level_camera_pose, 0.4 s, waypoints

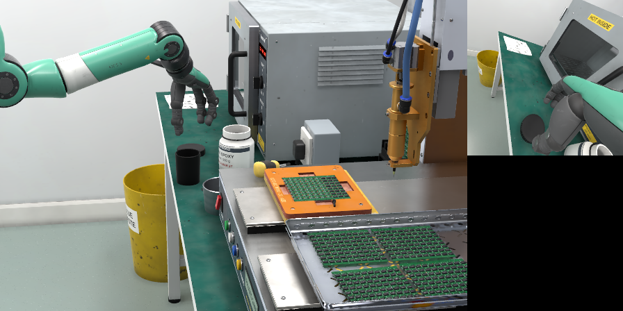R -103 620 1857, 0 100 0, 56 0 83, 82, tips 21 7 153, 30 109 155, 6 109 154. Camera 702, 0 36 93, 100 0 0
R474655714500600500556500583082t500500500i500500500m500500500

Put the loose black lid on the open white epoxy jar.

R473671714500600500556500583082
